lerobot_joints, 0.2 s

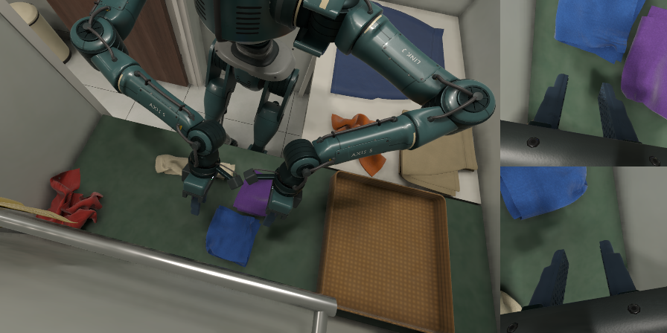R joints 83 -8 -98 74 54 -75 -12, 516 139 932, 51 7 -85, 84 17 52, 35. L joints 86 74 -102 122 57 -62 -21, 453 312 930, 45 1 -89, -87 -20 -44, 34. Torso joints 420. Base. Camera 571 290 1530, -33 -13 -93, -48 88 5
{"right_j1.pos": 82.9, "right_j2.pos": -7.6, "right_j3.pos": -97.5, "right_j4.pos": 74.3, "right_j5.pos": 53.7, "right_j6.pos": -75.0, "right_j7.pos": -12.1, "right_grip.pos": 32, "left_j1.pos": 85.9, "left_j2.pos": 73.7, "left_j3.pos": -101.5, "left_j4.pos": 122.4, "left_j5.pos": 57.3, "left_j6.pos": -62.0, "left_j7.pos": -20.5, "left_grip.pos": 31, "t1.pos": 419.5, "forward.pos": 0.0, "left.pos": 0.0, "turn_left.pos": 0.0}

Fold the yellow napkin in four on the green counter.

{"right_j1.pos": 84.1, "right_j2.pos": -7.0, "right_j3.pos": -100.2, "right_j4.pos": 76.6, "right_j5.pos": 46.7, "right_j6.pos": -75.4, "right_j7.pos": -7.3, "right_grip.pos": 29, "left_j1.pos": 84.9, "left_j2.pos": 74.3, "left_j3.pos": -101.0, "left_j4.pos": 124.5, "left_j5.pos": 49.8, "left_j6.pos": -59.5, "left_j7.pos": -16.3, "left_grip.pos": 28, "t1.pos": 419.6, "forward.pos": 0.0, "left.pos": 0.0, "turn_left.pos": 0.0}
